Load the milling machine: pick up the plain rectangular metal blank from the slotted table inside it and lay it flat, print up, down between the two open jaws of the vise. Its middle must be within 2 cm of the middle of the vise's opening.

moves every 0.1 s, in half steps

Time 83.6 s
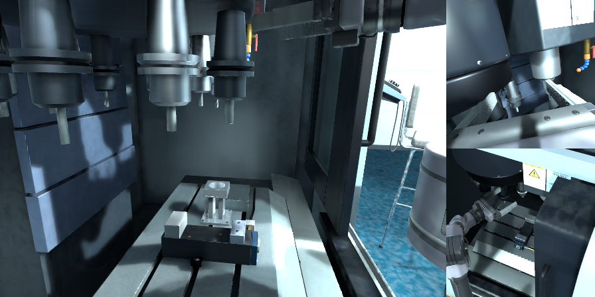C515 R521480381416507553553499585110e632424374

hold
R503508508496502498500
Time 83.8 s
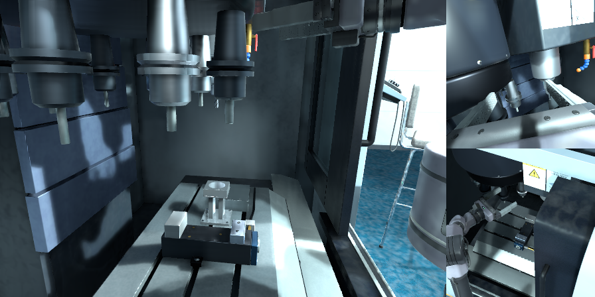C515 R521480381416507553553499585110e632424374

R506518519491504493500
R509534533485508487500
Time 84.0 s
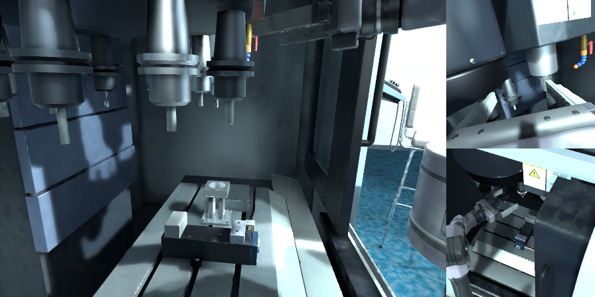C515 R521483384417512555555502583110e632424375

R511550545480510484500
R509560551476514480500
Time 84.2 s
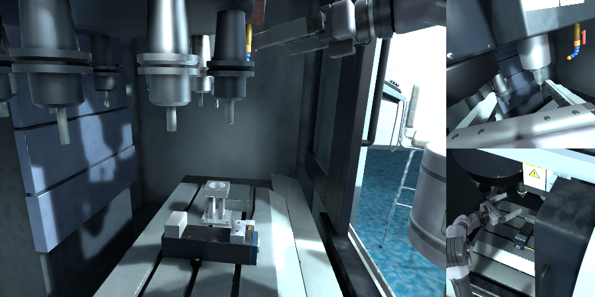C515 R523489390421522557559505581110e632423377

R507566552474516479500
R505570550474516479500
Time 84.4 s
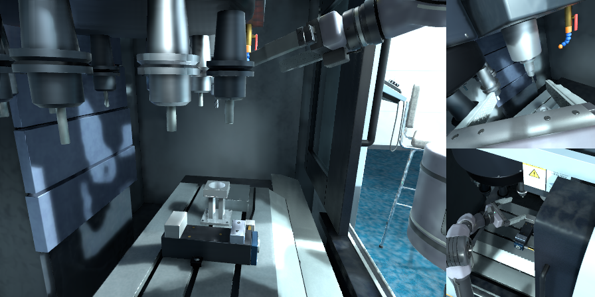C515 R523496395426533559564508576110e632423378

R503572550474516479500
R501572552472516481500
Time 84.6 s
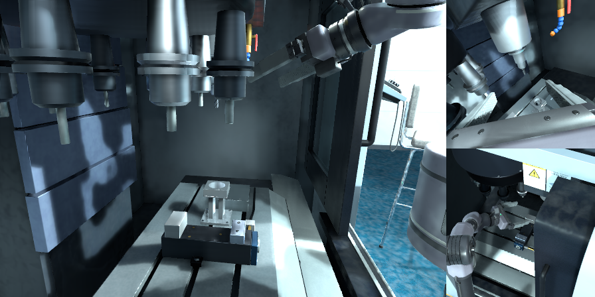C515 R523504401433544559569510571110e629424379

R497574553472518481500
R493576551474518481500
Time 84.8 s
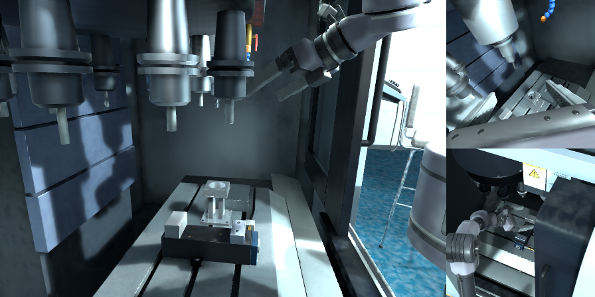C515 R523511405438552559573512567110e626425381

R491578551474518483500
R489578553474520485500
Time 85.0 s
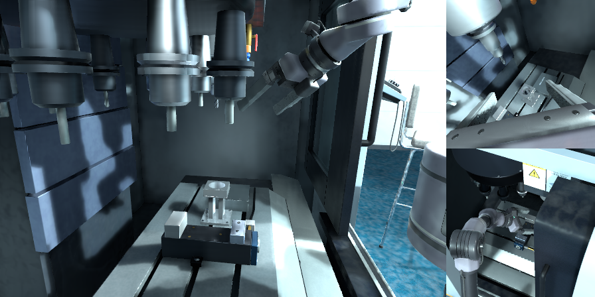C515 R522521412448564557580514558110e621428383

R490580557473520487500
R488582560473520487500
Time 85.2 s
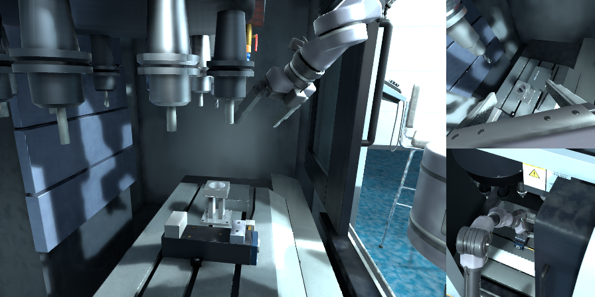C515 R521530419456572554585515550110e615431386

R486582560474520487500
R484582562475522489500
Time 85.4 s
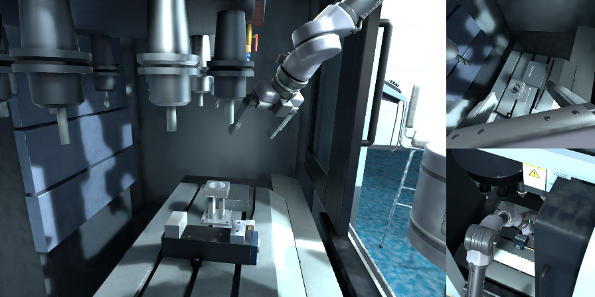C515 R519540426464579550590515541110e608436390

R484582562477522490500
R486582562477522492500
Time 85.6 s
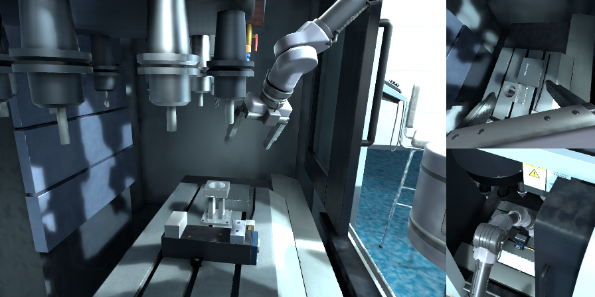C515 R517549432471584545594515532110e602442395

R488582562477524492500
R488584562477524492500
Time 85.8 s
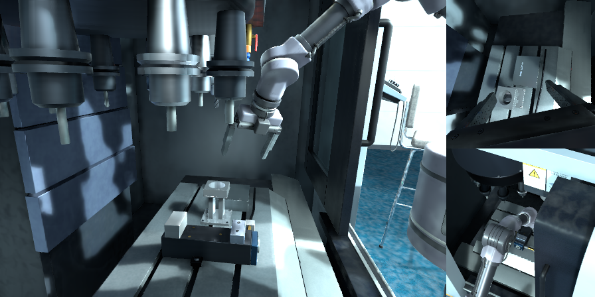C515 R516558439478589540597514521110e596449400

R488584560477524492500
R488584556475524492500
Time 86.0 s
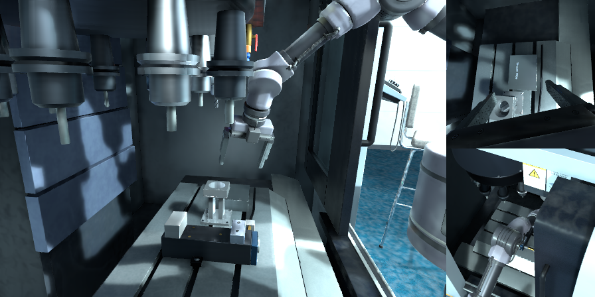C515 R515567446484593534599513511110e591457406

R487582554475524492500
R489578549475522492500
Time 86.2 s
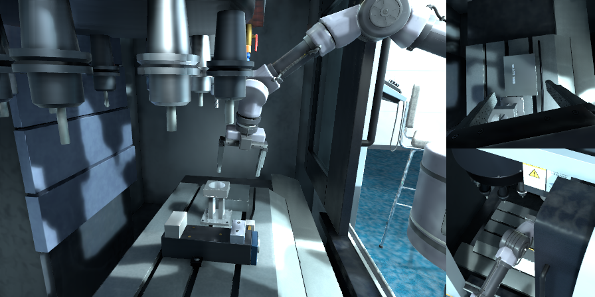C515 R513576451490596526600510500110e587468412

R491576545473520495500
R494562539478516498500
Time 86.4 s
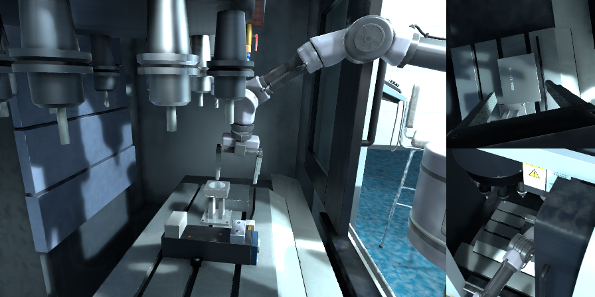C515 R512584456494598517599507492110e584480419

R497546530484512500500
R498526516490508501500
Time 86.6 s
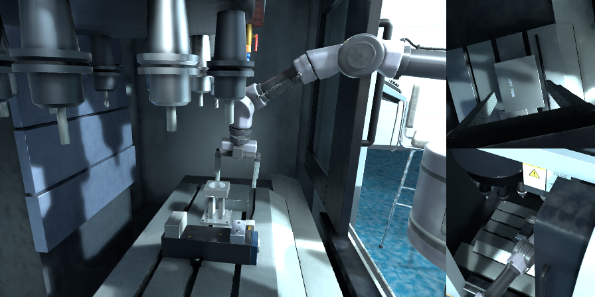C515 R512588459495599512599506487110e584488423

R499510506
hold
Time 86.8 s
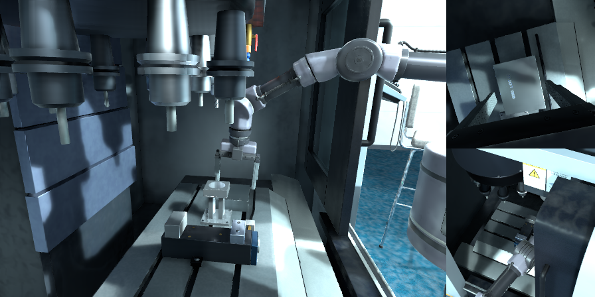C515 R512589459495599511599507487110e584490424

R500500500
hold
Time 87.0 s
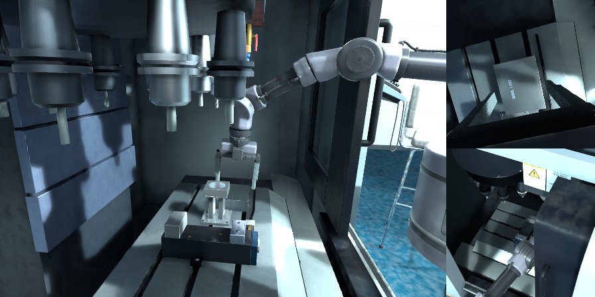C515 R512589459494599511599507487110e584490424

R498508500
R498518502
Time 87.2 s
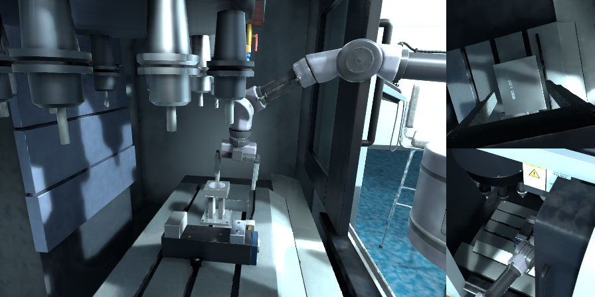C515 R512590459494599511599507487110e584491424

R498526504
R496532504500498500500
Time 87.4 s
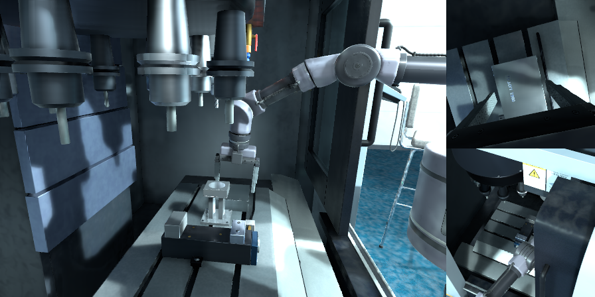C515 R512593460495599511599507487110e584494424

R496530504
R496522502
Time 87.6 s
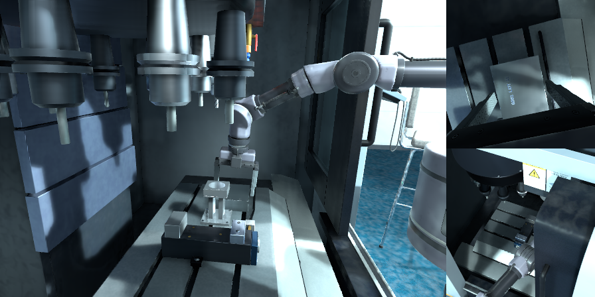C515 R511595460495599511599507488110e583498424

R498514500
hold
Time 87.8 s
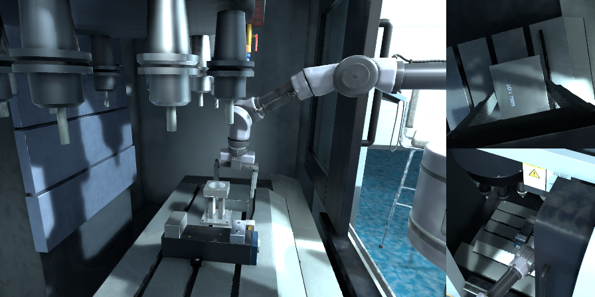C515 R511597460495599511599507488110e583500424

hold
R500500500500500500478
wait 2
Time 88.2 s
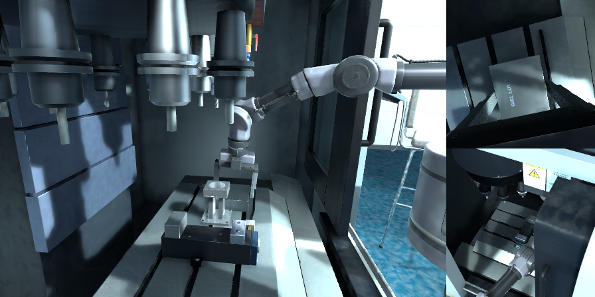C515 R511597460495599511599507488110e583500424

hold
hold
